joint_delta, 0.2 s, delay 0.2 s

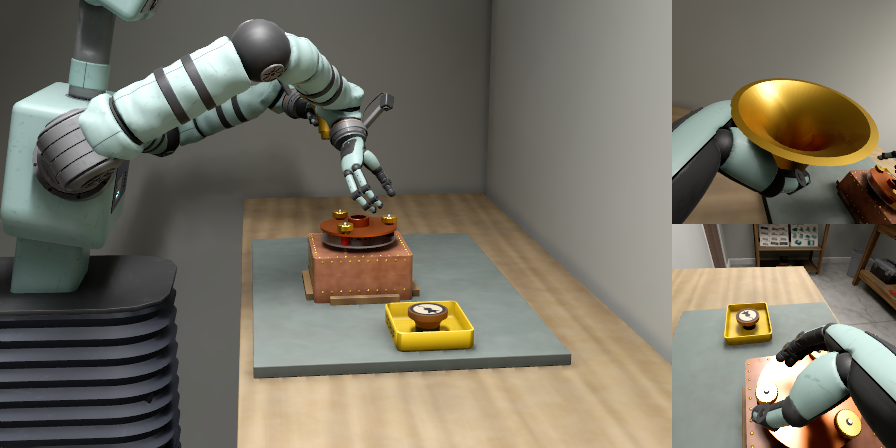R joints 130 31 -112 85 -123 125 -19, 559 -115 1010, 58 -22 -78, -52 -84 -15, 52, tips 13 8 104, 20 71 105, 7 75 105. L joints 17 75 13 106 140 -57 50, 499 304 1077, 0 -95 -31, -100 0 0, 27, tips 13 -19 105, 20 -58 106, 5 -60 105. Torso joints 187. Base. Camera 350 -1661 1363, 8 97 -25, 100 -9 -1

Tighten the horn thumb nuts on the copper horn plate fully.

R508531507523525486433511t500491500i500509500m498505500 L499502501502499501502485t501487497i499505499m500507498 B500500500
